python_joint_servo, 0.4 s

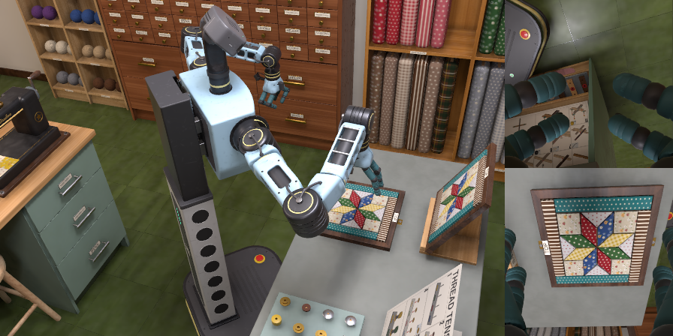R joints 111 96 -93 135 -79 104 87, 313 -343 230, 0 -1 -100, -69 72 0, 112, tips 19 -66 131, 19 66 131, -19 66 131, -19 -66 131. L joints 94 88 -108 127 -98 79 68, 354 338 85, 0 0 -100, 88 48 0, 30, tips 19 23 109, 19 -23 109, -19 -23 109, -19 23 109. Torso joints 646. Base. Camera -296 -1291 1250, 23 73 -64, 92 -38 -10
right.servo_j([1.938, 1.678, -1.626, 2.361, -1.380, 1.818, 1.514])
right.gripper.move(0.112)
right.move_thumb(0.019, -0.066, 0.131)
right.move_index(0.019, 0.066, 0.131)
right.move_middle(-0.019, 0.066, 0.131)
right.move_ring(-0.019, -0.066, 0.131)
left.servo_j([1.641, 1.534, -1.882, 2.220, -1.714, 1.377, 1.195])
left.gripper.move(0.030)
left.move_thumb(0.019, 0.023, 0.109)
left.move_index(0.019, -0.023, 0.109)
left.move_middle(-0.019, -0.023, 0.109)
left.move_ring(-0.019, 0.023, 0.109)
torso.move(0.646)
base.move(0.000, 0.000, 0.000)

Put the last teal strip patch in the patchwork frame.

finish()
